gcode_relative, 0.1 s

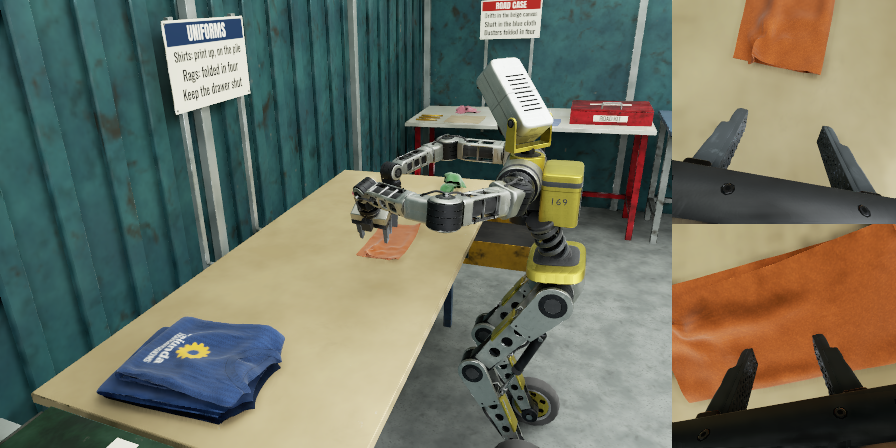R 483 -1 876, 0 0 -100, 1 -100 0, 56. L 453 258 950, 8 -46 -88, -100 -1 -9, 70. Base. Camera -102 1711 1620, 40 -84 -37, -91 -41 -5

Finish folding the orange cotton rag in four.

G4 P0
